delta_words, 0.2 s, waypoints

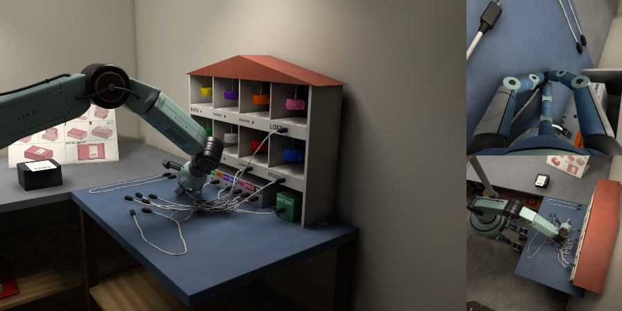R -163 438 1293, -39 64 65, 57 -39 72, 10, tips 0 -9 146, 13 8 146, -9 12 146. Base. Camera 454, 0 24 97, 100 -1 0

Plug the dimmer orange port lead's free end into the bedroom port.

R down 1 close 10t500510495i500500500m510483491 B500500500
